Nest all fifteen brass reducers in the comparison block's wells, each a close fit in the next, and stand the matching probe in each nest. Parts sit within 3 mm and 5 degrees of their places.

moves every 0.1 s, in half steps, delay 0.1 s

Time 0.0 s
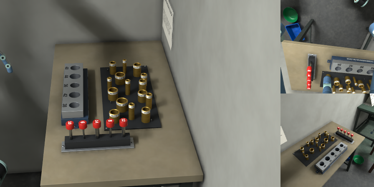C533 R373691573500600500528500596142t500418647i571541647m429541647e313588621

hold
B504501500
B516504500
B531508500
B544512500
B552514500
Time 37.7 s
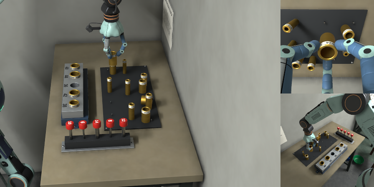C533 R468725674501600501541499591029t500478646i520511646m481511646e403616645

R401486458
R401490458
R403494458
R409500462
R431512471
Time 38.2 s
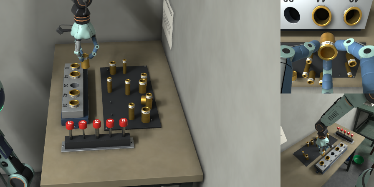C533 R441723662501600501541499591029t500478646i520511646m481511646e386601637

R458520482i488494495m510492495
R483516494
R496506498
hold
hold
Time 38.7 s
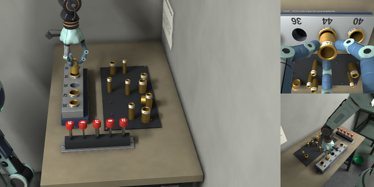C533 R433727659500600500541499591029t500478646i520512646m481511646e381598635

R500504500
R500510500
R500512500
R500514500
R500526500
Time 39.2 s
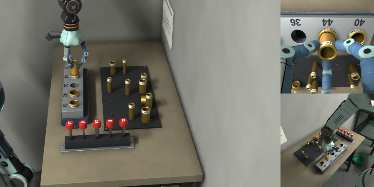C533 R433729659500600500541500591029t500478646i520512646m481511646e383599636

R500540500
R500540500
R500530500
R500516498m511494495
hold
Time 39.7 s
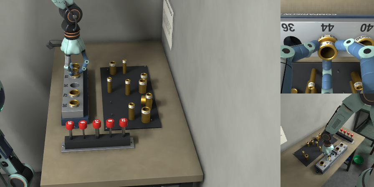C533 R433738659500600500541500591029t500478646i520512646m481511646e389603638

hold
R500498500
Rt500505498i493496497m507496497
Rt500501500i499499500m501499500
R500486500t500498500i501501500m498501500
R500462500t500496500i503502500m497502500
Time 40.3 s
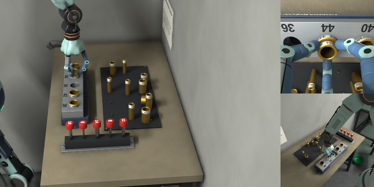C533 R433738659500600500541500591031t500477647i521512647m480512647e390603638

R512448495t500494499i505503499m495503499
R536452482t500495500i504502500
R563466469
R584482461
R596492455t500501500i499500500m500499500
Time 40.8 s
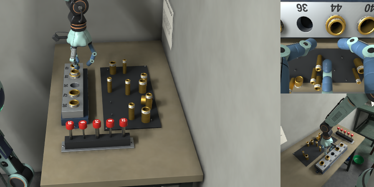C533 R443727654500600501541499591042t500471647i525514646m475515646e386600635

R599498451t500504499i495497498m505497499
R597502451t500504500i496498500m503498500
R596506453t500500501i500500501m499500500
R598508453t500503499i497498499m503498499
R598510453t500501500i499500500m500500501
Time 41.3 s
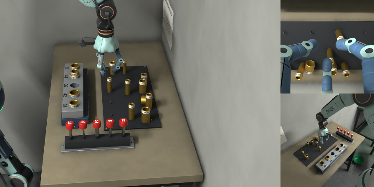C533 R470727641499600501541500591036t500474647i522513647m477513646e400610630

R597512451t500504499i495497498m505498499
R597512451t500500501i500500501m500500501
R598514453t500501500i498499500m502499500
R598520453t500499500i502501501m499501501
R584526459t500499500
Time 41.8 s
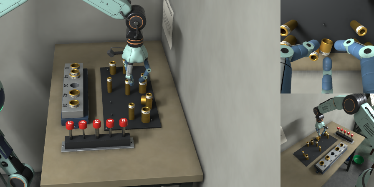C533 R496730628499600501541500591030t500476646i519511646m480512646e416629625

R559530471
R535528484
R513516495
R504506500
hold
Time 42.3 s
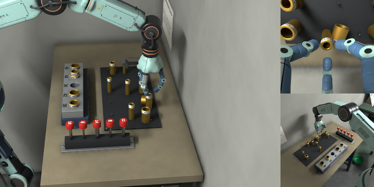C533 R508736622500600501541500591033t500475646i521512646m479512647e425646623

hold
R500512500
R500524498
R500526498
R500522500t500504500i496498500m504497500
R500514500
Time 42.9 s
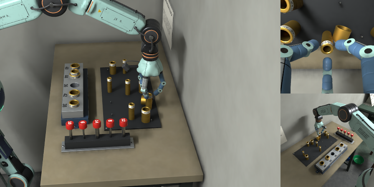C533 R508740622500600500541500591033t500475646i521512646m479512647e426648622

R500506500t500505500i496498500m504497500
Rt500505500i496498500m505497500
Rt500504500i496498500m505498500
R500500500t500499500i500499500m505497500
Rt500503499i496497498m504498498
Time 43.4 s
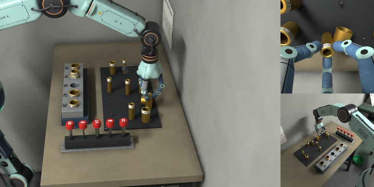C533 R508741622500600500541500591021t500481647i516510647m484509647e426649622

Rt500507497i492495496m508495495
hold
R500496500
R500470500
R500440500m506496497
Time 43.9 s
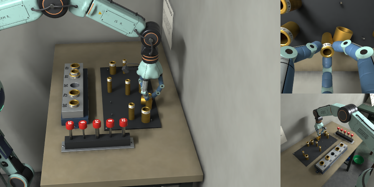C533 R508741622500600500541500591019t500482647i516509647m486508646e426649622

R498416502t500507497i491495495m507496496
R492406505i492495496
R467418516i491494496
R439436529t500508496i491493495m509495495
R418454541t500509496i490493495
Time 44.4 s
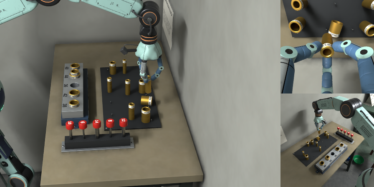C533 R505721623501600500541499591019t500482647i516509646m486508646e420636623

R408472546
R405484549
R404490547
R402496547
R403498549
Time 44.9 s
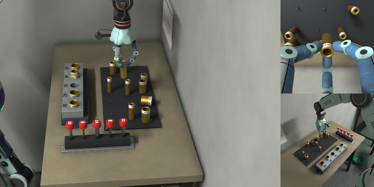C533 R480714636501600500541499591019t500482646i516509646m486508646e402613628

R401500549
R403502549
R403504549
R404506547
R406510546500502502500
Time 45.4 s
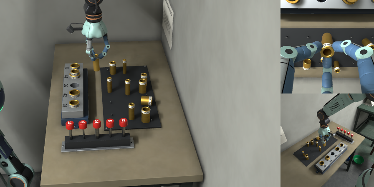C533 R454715649501600500541499591019t500482646i516509646m486508646e386600631

R410514544
R433522533
R460526520
R483518508
hold
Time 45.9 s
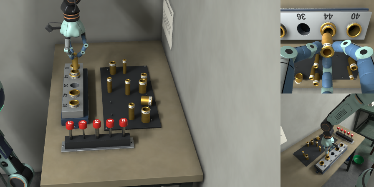C533 R434720659501600500542500591019t500482646i516509646m486508646e377596634

hold
Ri489492494m508494496
hold
R502502500500500504500
R504504502501500508500
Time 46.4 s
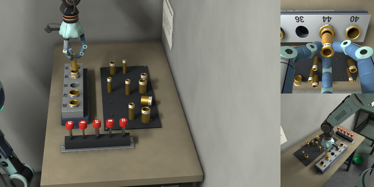C533 R433721659500600500542500591019t500482646i516509646m486508646e378596634

R504506502
R502506500
R500508500
R498512500
R500522500
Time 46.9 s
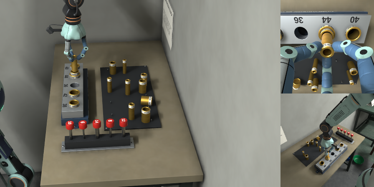C533 R434722659497600501542501591019t500482646i515509646m486508646e380598635

R500532500
R500540498
R500542498
R500536500
R500524500
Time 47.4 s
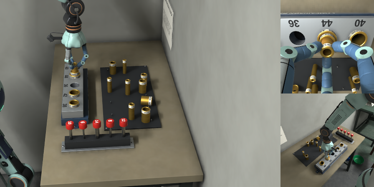C533 R434732659496600501542501591019t500482646i515509646m486508646e387601637

R500512500
hold
hold
R500498500t500507497i492494496m506496497
R500492500t500502499i497498499m502499499
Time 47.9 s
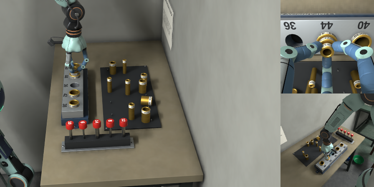C533 R434735659497600501542501591019t500482646i515509646m486508646e389603638

R500472500t500499500i501501500m499501500
R504454498
R521452490500502500500t500498500i502501500m498501500
R542462483500504500500t500492500i507503500m492504500
R568478475500506500500t500487500i512506500m487507500
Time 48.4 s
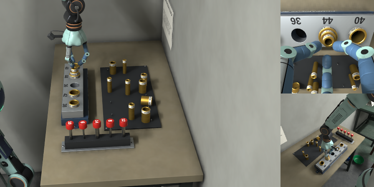C533 R435727658497600501542501591022t500480646i517510647m484509646e384600636

R585490467500506498500m489507500
R593498464498508498500t500494500
R591504464498508498500
R591506464500508498500i501501500
R593508464500510498500
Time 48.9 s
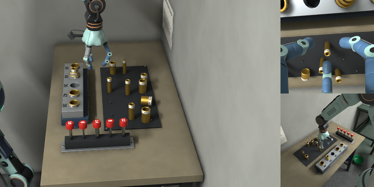C533 R457724650497600500548501588049t500467647i528516647m472516646e394606633

R593510464500510498500
R592512462500510498500
R588512462498510496500
R591514464498510496500
R591516466500508496500
